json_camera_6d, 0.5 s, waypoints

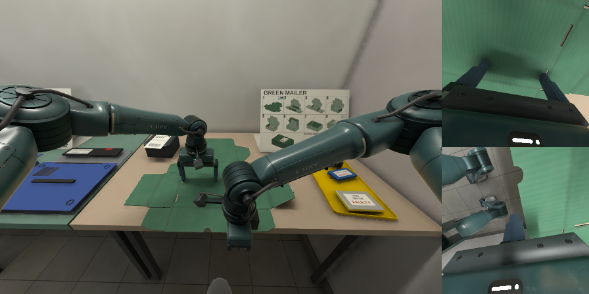R 36 240 379, 0 85 53, 2 -53 85, 0. L -80 116 552, 0 84 54, -100 -1 2, 109. Base. Camera 407, 0 -85 -53
{"right": {"position": [0.036, 0.240, 0.379], "rotation": [-1.000, -0.014, 0.019, 0.024, -0.534, 0.845], "gripper": 0.000}, "left": {"position": [-0.080, 0.116, 0.552], "rotation": [-0.024, 0.538, -0.842, -1.000, -0.013, 0.020], "gripper": 0.109}, "base": [0.000, 0.000, 0.000]}

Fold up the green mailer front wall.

{"right": {"position": [0.036, 0.238, 0.386], "rotation": [-1.000, -0.015, 0.018, 0.023, -0.531, 0.847], "gripper": 0.000}, "left": {"position": [-0.079, 0.131, 0.561], "rotation": [-0.019, 0.533, -0.846, -1.000, -0.009, 0.017], "gripper": 0.110}, "base": [0.000, 0.000, 0.000]}
